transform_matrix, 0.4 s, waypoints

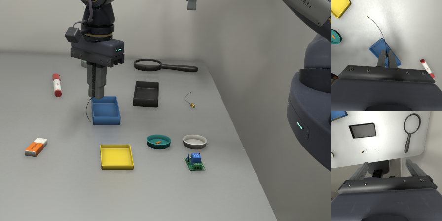R 431 -221 227, 0 0 -100, 0 -100 0, 110. L 635 56 65, 0 0 -100, 85 -53 0, 8. Camera 506 1195 483, -2 -93 -37, -100 -1 7
right matrix: 1.000 -0.001 -0.002 0.431 -0.001 -1.000 0.002 -0.221 -0.002 -0.002 -1.000 0.227; gripper: 0.110
left matrix: 0.530 0.848 0.000 0.635 0.848 -0.530 -0.002 0.056 -0.002 0.001 -1.000 0.065; gripper: 0.008

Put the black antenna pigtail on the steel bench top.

right matrix: 1.000 -0.001 -0.001 0.431 -0.001 -1.000 0.001 -0.220 -0.001 -0.001 -1.000 0.228
left matrix: 0.523 0.852 -0.004 0.655 0.852 -0.523 0.002 0.136 0.000 -0.004 -1.000 0.055; gripper: 0.000
